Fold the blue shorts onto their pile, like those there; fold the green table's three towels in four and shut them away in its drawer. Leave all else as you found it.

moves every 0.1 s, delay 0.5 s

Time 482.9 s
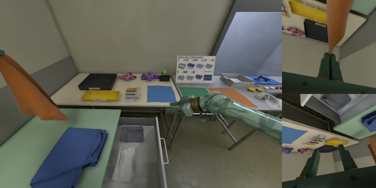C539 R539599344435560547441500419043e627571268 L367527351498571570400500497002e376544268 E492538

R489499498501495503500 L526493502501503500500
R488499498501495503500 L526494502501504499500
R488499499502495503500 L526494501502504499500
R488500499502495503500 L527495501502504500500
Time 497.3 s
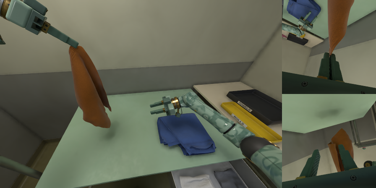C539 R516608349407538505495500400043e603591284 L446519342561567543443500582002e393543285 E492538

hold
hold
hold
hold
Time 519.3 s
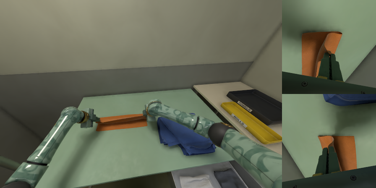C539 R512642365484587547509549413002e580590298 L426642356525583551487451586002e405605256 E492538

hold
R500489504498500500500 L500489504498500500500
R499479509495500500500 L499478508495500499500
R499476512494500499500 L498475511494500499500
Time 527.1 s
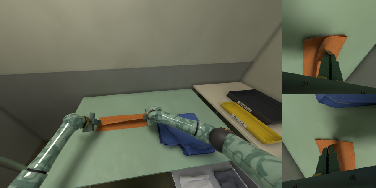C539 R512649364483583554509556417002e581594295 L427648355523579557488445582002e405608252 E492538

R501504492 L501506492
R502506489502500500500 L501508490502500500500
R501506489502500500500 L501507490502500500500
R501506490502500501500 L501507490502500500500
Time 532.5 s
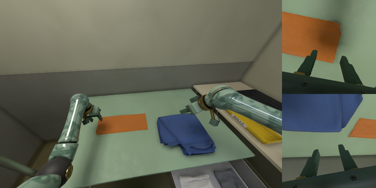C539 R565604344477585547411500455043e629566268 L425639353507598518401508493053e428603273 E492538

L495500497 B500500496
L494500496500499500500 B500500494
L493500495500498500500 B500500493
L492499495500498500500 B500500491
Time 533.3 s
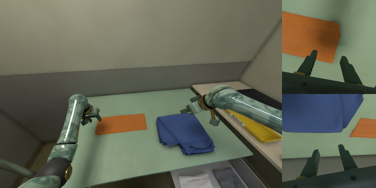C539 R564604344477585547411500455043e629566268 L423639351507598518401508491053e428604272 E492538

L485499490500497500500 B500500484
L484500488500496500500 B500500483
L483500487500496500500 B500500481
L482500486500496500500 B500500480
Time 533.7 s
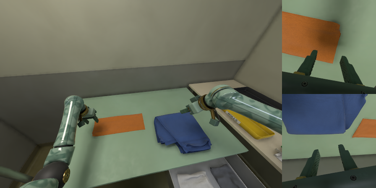C539 R564604344476585547411500455043e629566268 L419639349506598518401508488053e426605270 E492538

L482500486500496500500 B500500479
L481499486500495500500 B500500478
L481499484500495500500 B500500477
L480499483500495500500 B500500477
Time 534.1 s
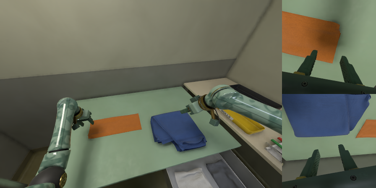C539 R564604344477585547411500455043e629566269 L412639344505598519402509483053e424607267 E492538

L480500482500496500500 B500500476
L480500482500496500500 B500500476
L480500481499495501500 B500500475
L480499481499494501500 B500500475
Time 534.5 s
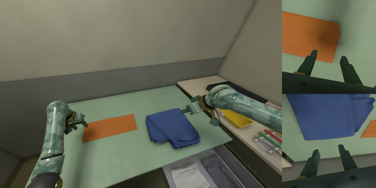C539 R564604344476585547411500455043e629566268 L403639337504598519403509475053e422609262 E492538

L481500480500495500500 B500500475
L481500479500495500500 B500500475
L482500479500495500500 B500500475
L482499480500495500500 B500500475
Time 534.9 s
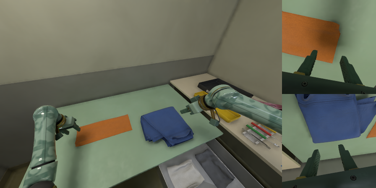C539 R564604344476585547411500455043e629566268 L395639330502598519405508469053e419611257 E492538

L482499480500495500500 B500500476
L483500479500495500500 B500500476
L484500479500495500500 B500500477
L485500480500495500500 B500500477
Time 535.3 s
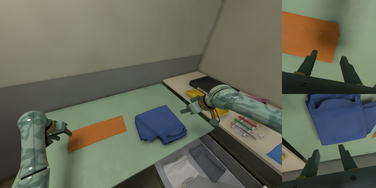C539 R564604344476585547411500455043e628566269 L387639322501598519408508463053e418613253 E492538

L486500481499496500500 B500500478
L487500481499496500500 B500500478
L488499481500496500500 B500500480
L488499482500496500500 B500500481
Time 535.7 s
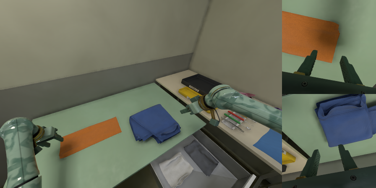C539 R564604344476585547411500455043e628566269 L380639314500598520411509456053e416614248 E492538

L489500484500496500500 B500500483
L490500485500497500500e501502495 B500500483
L491500485500497500500 B500500485
L493500487500497500500 B500500486
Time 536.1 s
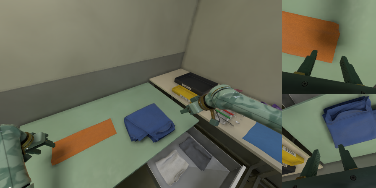C539 R564604344476585547411500455043e629566269 L374639306498598519414508450053e415615244 E492538

L493500488500497500500 B500500488
L494499489 B500500489
L495499491499498500500 B500500491
L496500493 B500500492
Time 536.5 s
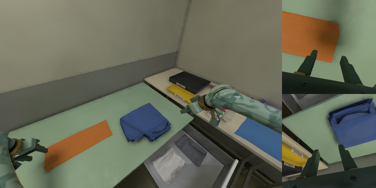C539 R565604344477585547411500455043e629566268 L369639299498598520416509446053e415616240 E492538

L497500494500499500500 B500500494
L498500496 B500500495
L499500497500499500500
hold
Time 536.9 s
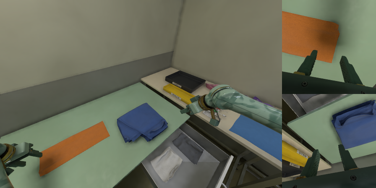C539 R564604344477585547411500455043e629566268 L367639294497598519418509443053e415617238 E492538

hold
hold
E509503
E532511
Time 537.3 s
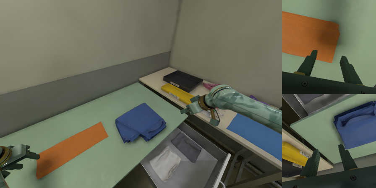C539 R565604344477585547411500455043e629566268 L365639292497598519419509442053e414617237 E492538

E561521
E581528
E581528
E559521
hold
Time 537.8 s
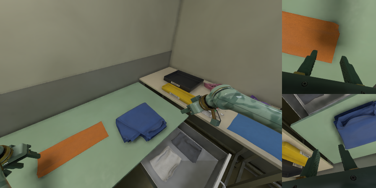C539 R569604341478585548409500459043e630566263 L368639297497598519418508444053e415617240 E494539

hold
hold
hold
hold
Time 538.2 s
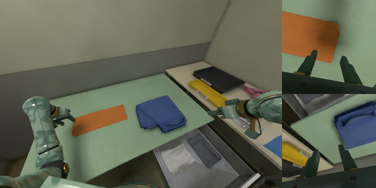C545 R597602318493585552401500486043e634564225 L392637332503598519405508470053e421615265 E511544

hold
L500509503498500499500
L500519505495499499500
L500522506494499499500
L500520506495499498500
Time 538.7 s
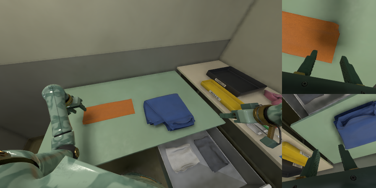C547 R604601311497585553400500494043e633563216 L400636340504598519403508477053e424614271 E515546

L500518505495499498500
L500516504495499499500
L500515503495499499500
L499513502495499499500
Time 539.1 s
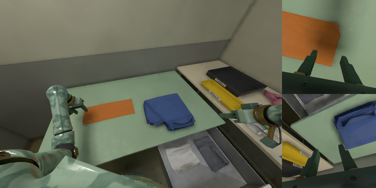C547 R604601311497585553400500494043e633563215 L400641342505599514403508476053e423614272 E515546

L500512501
L500511500
L500509499
L500507499
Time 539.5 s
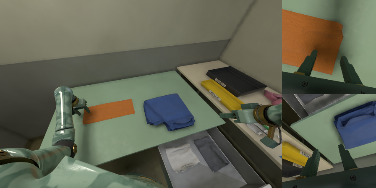C547 R604601311497585553400500494043e633563215 L400649344507600506404508474053e421612275 E515546

hold
L500501500
L500500500
hold
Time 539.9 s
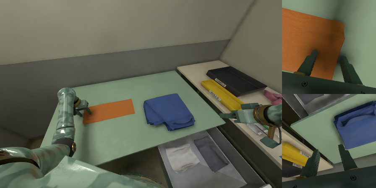C547 R604601311497585553400500494043e633563215 L400654344508600502404508473053e420611276 E515546

hold
hold
hold
L500500500
hold
hold
L500501500500500499496
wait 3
L500501500500500500496
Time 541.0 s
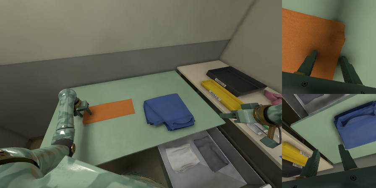C547 R604601311497585553400500494043e633563216 L400656344508600503404508473053e419611276 E515546

hold
L500501500500500500496
hold
L500501500500500500496
hold
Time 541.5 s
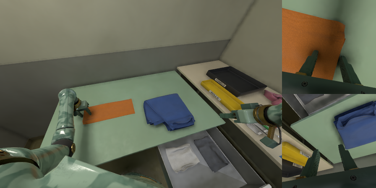C547 R604601311497585553400500494043e633563216 L400656344508600502404509473049e419611276 E515546

L500501500501500499496
hold
L500501500500500500496
hold
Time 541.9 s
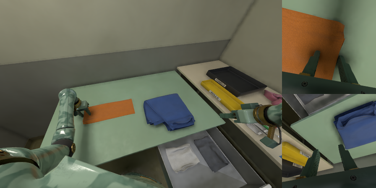C547 R604601311497585553400500494043e633563216 L400656344508600502404508473041e419611276 E515546

hold
L500501500500500500497
hold
L500501500500500499496
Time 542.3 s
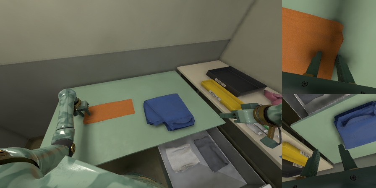C547 R604601311497585553400500494043e633563216 L400656345508600503404509473029e419611276 E515546

hold
L500501500501500500497
hold
hold
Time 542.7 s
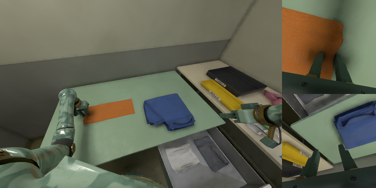C547 R604601311497585553400500494043e633563216 L400656345508600502404508473026e419611276 E515546

hold
L500501500500501500496
hold
L500501500500500500497
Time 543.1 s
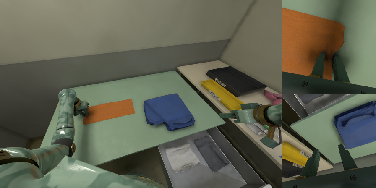C547 R604601311497585553400500494043e633563216 L400656345508600502404509473019e419611276 E515546

hold
hold
hold
L500501500500500500497
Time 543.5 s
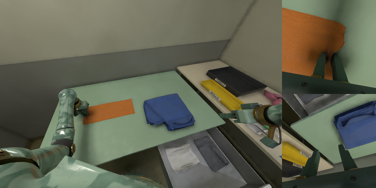C547 R604601311497585553400500494043e633563216 L400656345508600503404509473015e419611276 E515546

L500501500500500500497
L500501499500500500497
hold
hold
hold
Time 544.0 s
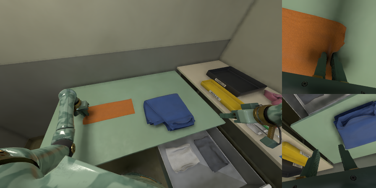C547 R604601311497585553400500494043e633563216 L400656345508600503404509473012e419611276 E515546

L499502499499500500497
hold
hold
hold
hold
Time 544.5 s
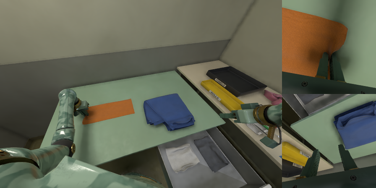C547 R604601311497585553400500494043e633563216 L401656345508600503404509473006e419611275 E515546

L499502500500500501505
hold
L500502499500501500505
hold
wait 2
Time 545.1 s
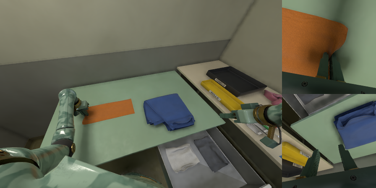C547 R604601311497585553400500494043e633563216 L400656345509600503404509473005e419611276 E515546

L500496499499500501500
L500489499499500502500
L501484500500500502500
L502484500500500502500
L503484500500500502500
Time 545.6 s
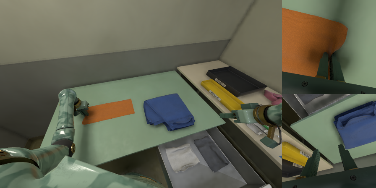C547 R604601311497585553400500494043e633563216 L400656345509600503404509473006e419611276 E515546

L503484501500500502500
L504483501500500502500
L506482501500500502500
L507483502500501503500
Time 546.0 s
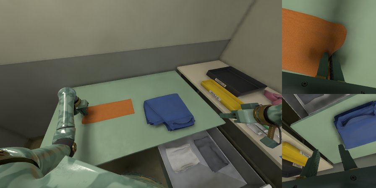C547 R604601311497585553400500494043e633563215 L401652344506600502404507473005e421611277 E515546

L508483503500501503500
L510482503500501503500
L510482503e540494520
L507488502e536493518
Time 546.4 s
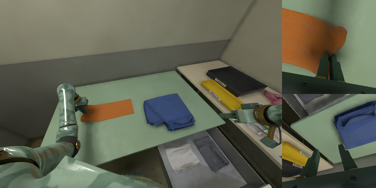C547 R604601311497585553400500494043e633563215 L402646345504600503404504473005e424611279 E515546

L504496500499500501500e516496507
Le502500501
hold
hold
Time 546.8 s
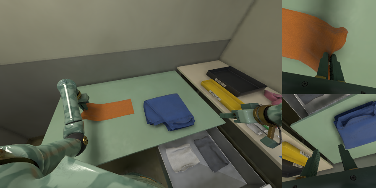C547 R604601311497585553400500494043e633563215 L406637346500600503403500475005e437610285 E515546

hold
hold
L505493501501500501500e511497504
L510486503502500501500e522494509
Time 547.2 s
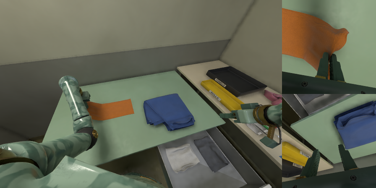C547 R604601311497585553400500494043e634563216 L408635346499600503403500475005e441609287 E515546

L514483504502500502500e526492510
L514484503502500502500e524492508
L514486504502500502500e522492506
L515487504502500502500e521493505
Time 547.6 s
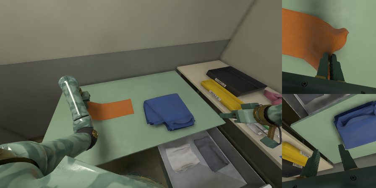C547 R604601311497585553400500494043e633563215 L408635346499600503403500475005e441609287 E515546

L517488504502500502500e520494504
L518489505502500502500e519494503
L518490505501500502500e518494502
L519491505501500502500e517493501
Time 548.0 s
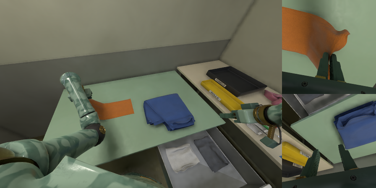C547 R604601311497585553400500494043e633563215 L414628348497600507403498474005e453605291 E515546

L521492506501500502500
L522492506501500503500
L522493506
L522494506500499502500
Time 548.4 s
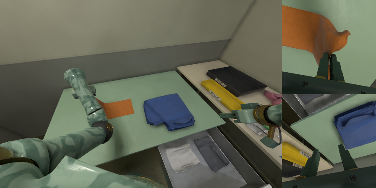C547 R604601311497585553400500494043e633563215 L421623350494599509403496474005e461603292 E515546

L522496506500500502500
L522497505501500503500
L522500505500500503500
L522502505499500503500
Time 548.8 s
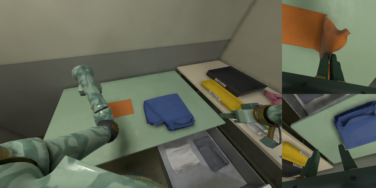C547 R604601311497585553400500494043e633563216 L430620352490599511404493474005e467601292 E515546

L521503506498500503500
L520505505498500503500
L521506505499500503500
L521508505499500503500
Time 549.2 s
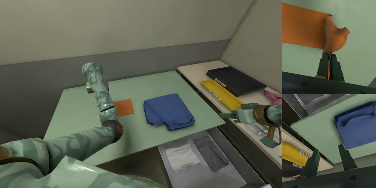C547 R604601311497585553400500494043e633563215 L439619355486598511404489474005e471600291 E515546

L520509505498500503500
L518509505498500503500e498501501
L517509505499500503500e495502501
L517511504498500504500e497501501
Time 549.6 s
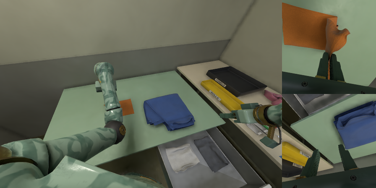C547 R604601311497585553400500494043e633563215 L448621357481598508405484474005e473599290 E515546

L517512504498500504500
L515513504498500504500
L514514504498500503500
L513517503498500503500
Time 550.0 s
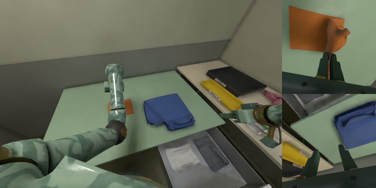C547 R604601311497585553400500494043e633563215 L456624359477597506406479474005e474599290 E515546

L513519503498499504500
L513521503498500504500
L512521504498500504500
L510521503499500504500
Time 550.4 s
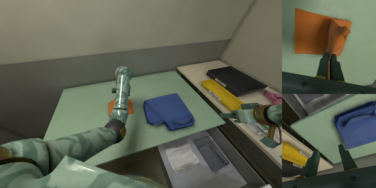C547 R604601311497585553400500494043e633563215 L463629361471596503407473475005e473599291 E515546

L506513501499500502500
L502504500
hold
hold
